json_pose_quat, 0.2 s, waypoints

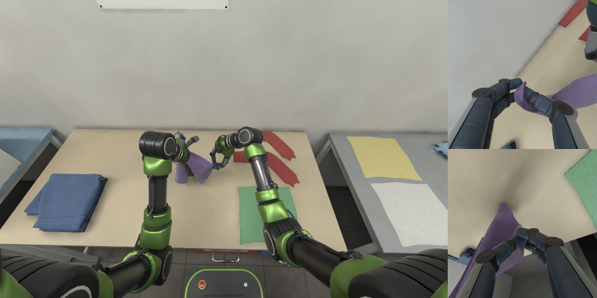R 568 36 967, -17 36 -92, -65 -74 -17, 0, tips 0 -4 145, 12 -1 146, -12 5 147. L 589 167 1099, 84 10 -54, -42 -51 -75, 0, tips 0 3 140, 12 -9 145, -12 -7 145. Base. Head 0 52. Camera 110 1 1661, 62 0 -78, 0 -100 0
{"right": {"position": [0.568, 0.036, 0.967], "rotation": [0.142, -0.923, 0.330, 0.141], "gripper": 0.000, "thumb": [0.000, -0.004, 0.145], "index": [0.012, -0.001, 0.146], "middle": [-0.012, 0.005, 0.147]}, "left": {"position": [0.589, 0.167, 1.099], "rotation": [0.274, -0.774, 0.411, -0.395], "gripper": 0.000, "thumb": [0.000, 0.003, 0.140], "index": [0.012, -0.009, 0.145], "middle": [-0.012, -0.007, 0.145]}, "base": [0.000, 0.000, 0.000], "head": [0.001, 0.900]}

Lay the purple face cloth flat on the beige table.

{"right": {"position": [0.573, 0.016, 0.997], "rotation": [0.142, -0.921, 0.353, 0.082], "thumb": [0.000, 0.025, 0.126], "index": [0.012, -0.022, 0.132], "middle": [-0.012, -0.021, 0.132]}, "left": {"position": [0.589, 0.175, 1.093], "rotation": [0.207, -0.834, 0.333, -0.387], "gripper": 0.001, "thumb": [0.000, -0.014, 0.130], "index": [0.012, 0.011, 0.136], "middle": [-0.012, 0.011, 0.135]}, "head": [0.004, 0.901]}
